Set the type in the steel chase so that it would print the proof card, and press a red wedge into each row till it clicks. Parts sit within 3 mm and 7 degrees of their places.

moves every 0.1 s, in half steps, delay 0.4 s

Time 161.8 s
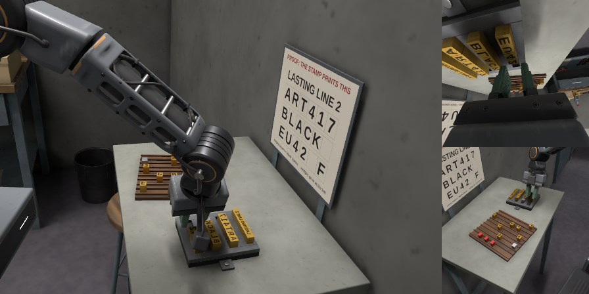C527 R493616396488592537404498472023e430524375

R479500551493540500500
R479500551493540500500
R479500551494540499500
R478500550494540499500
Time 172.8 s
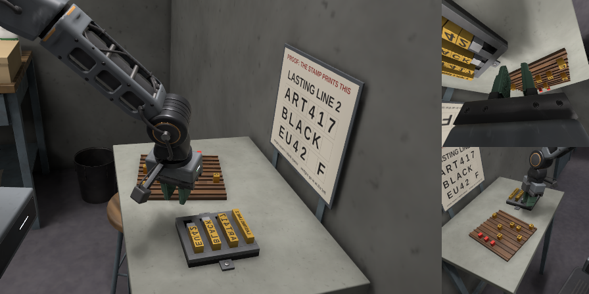C527 R485615410507596525406498535023e417515383

R481498522499540496500
R481498522501540494500
R480498523502540496500
R480498520504540495500
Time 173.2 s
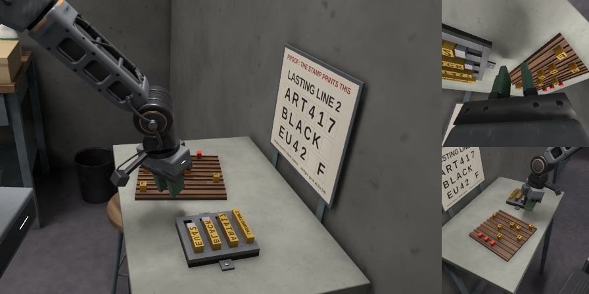C527 R481614415516597520420500561023e412513385

R480498520504540495500
R479498521505540494500
R479500521505540494500
R479500521507540492500
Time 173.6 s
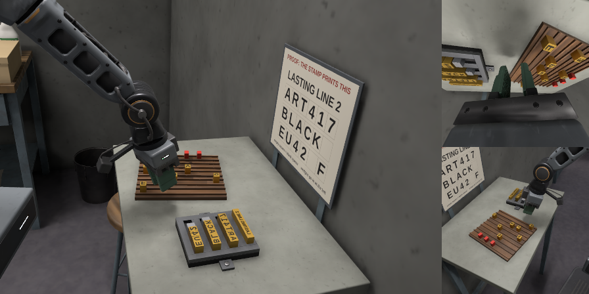C527 R478614420524596515438503579023e407511387

R477502520507540492500
R479504519507536492500
R484510515504524495500
R489512511
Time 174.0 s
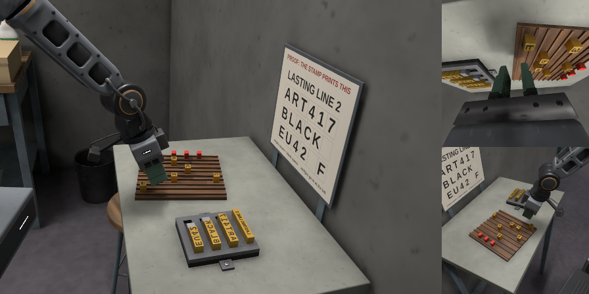C527 R473614425533594509467502594023e403510388

R495510506
hold
hold
hold
